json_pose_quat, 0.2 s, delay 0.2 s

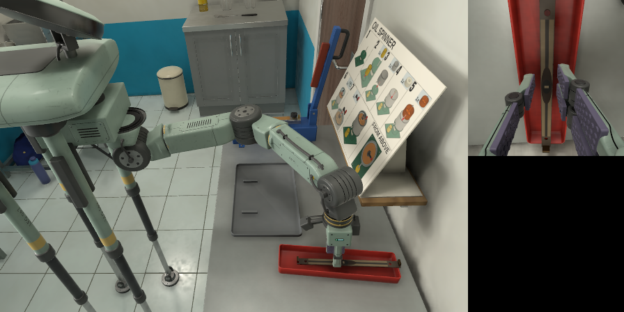R 777 -327 53, 9 -2 -100, 18 98 0, 28. Base. Camera 554 -779 778, -2 77 -63, 100 -4 -8
{"arm": {"position": [0.777, -0.327, 0.053], "rotation": [0.047, 0.092, 0.995, -0.006], "gripper": 0.028}, "base": [0.000, 0.000, 0.000]}

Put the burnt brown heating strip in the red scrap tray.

{"arm": {"position": [0.777, -0.326, 0.041]}}
